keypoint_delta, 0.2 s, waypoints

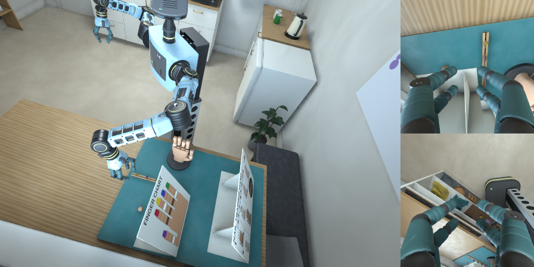R -508 760 1263, -8 98 -20, 90 15 40, 31, tips 19 -24 131, 19 24 131, -19 23 131, -19 -24 131. L -200 883 416, 33 94 -10, 35 -2 93, 32, tips 19 24 131, 19 -24 131, -19 -23 131, -19 24 131. Base. Camera 1051, 12 79 60, 99 -15 0

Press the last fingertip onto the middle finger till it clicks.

R499500501497500498505501501t500499500i500500500m500499499r500500500 L563556407499500504499499494i500500500m500500500r500500500 B500500500
